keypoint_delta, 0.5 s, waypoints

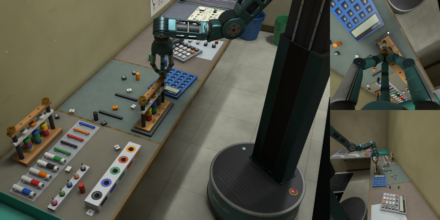R -9 811 1263, 0 100 -1, -2 -1 -100, 9, tips 0 -13 152, 10 6 153, -11 7 153. Base. Camera 1008, 0 63 77, 100 0 0

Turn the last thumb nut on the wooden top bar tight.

R500501500474500487526500516t500500500i500501500m500500500 B500500500
